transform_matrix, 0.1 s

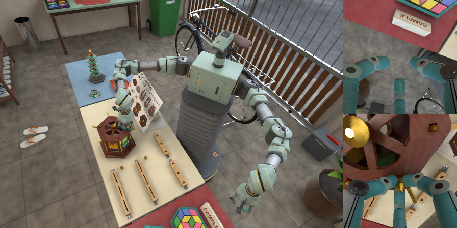R 485 -349 218, 0 0 -100, -80 60 0, 9, tips 0 -12 145, 11 6 145, -11 6 146. L 628 369 305, 0 0 -100, 28 -96 0, 34, tips 0 25 147, 22 -13 147, -21 -13 147. Base. Camera 1066 175 1241, -60 -25 -76, -46 89 7
right matrix: -0.600 -0.800 0.003 0.485 -0.800 0.600 0.000 -0.349 -0.002 -0.002 -1.000 0.218; gripper: 0.009; thumb: 0.000 -0.012 0.145; index: 0.011 0.006 0.145; middle: -0.011 0.006 0.146
left matrix: 0.960 0.282 0.000 0.628 0.282 -0.960 0.002 0.369 0.000 -0.002 -1.000 0.305; gripper: 0.034; thumb: 0.000 0.025 0.147; index: 0.022 -0.013 0.147; middle: -0.021 -0.013 0.147
base: 0.000 0.000 0.000

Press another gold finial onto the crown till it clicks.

right matrix: -0.600 -0.800 0.004 0.485 -0.800 0.600 -0.001 -0.350 -0.002 -0.004 -1.000 0.218; gripper: 0.012; thumb: 0.000 -0.014 0.145; index: 0.013 0.007 0.145; middle: -0.013 0.007 0.146
left matrix: 0.960 0.281 -0.001 0.628 0.281 -0.960 0.002 0.369 0.000 -0.002 -1.000 0.305; index: 0.022 -0.012 0.147
